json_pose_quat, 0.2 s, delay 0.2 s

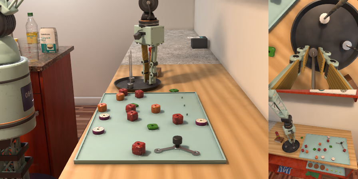R 720 5 918, 0 0 -100, -64 77 0, 27. Base. Camera 744 -1412 1308, -7 95 -30, 100 6 -3
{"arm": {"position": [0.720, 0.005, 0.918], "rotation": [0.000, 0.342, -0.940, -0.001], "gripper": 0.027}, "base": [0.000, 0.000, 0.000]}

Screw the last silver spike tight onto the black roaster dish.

{"arm": {"position": [0.720, 0.005, 0.917], "rotation": [0.000, 0.104, -0.995, -0.001], "gripper": 0.037}}
